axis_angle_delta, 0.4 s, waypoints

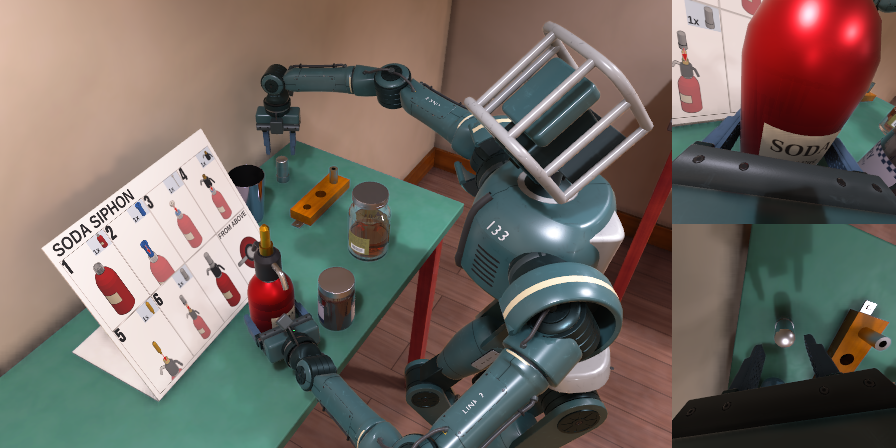R 523 -570 930, 0 1 -100, -100 8 0, 55. L 531 -41 880, 45 -88 -17, -89 -46 0, 93. Base. Camera 425 846 1914, -3 -75 -66, -100 4 0

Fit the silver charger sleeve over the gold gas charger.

right position: -0.2 0.0 -6.0; rotation: -0.71 -0.70 0.10 0.8
left position: 0.0 0.0 0.0; rotation: 0.75 0.66 -0.06 0.3; gripper: 7.6
base: 0.0 0.0 0.0
